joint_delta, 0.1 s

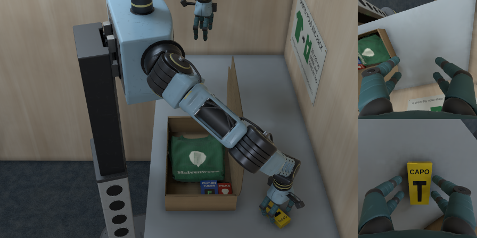R joints 57 52 -108 79 -108 44 17, 405 -327 26, 0 0 -100, -93 -37 0, 58, tips 19 -38 131, 19 37 131, -19 37 131, -19 -37 131. L joints 104 91 -105 132 -90 90 101, 343 331 358, 0 0 -100, 51 86 0, 69, tips 18 42 131, 19 -42 131, -19 -43 131, -19 43 131. Torso joints 894. Base. Camera -129 -1113 1222, 19 73 -66, 97 -26 -1

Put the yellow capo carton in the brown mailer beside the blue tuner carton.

R495495500491501495498499t500500500m500500500r500500500 Lt500499500i500500500m500500500r500500500 B500500500
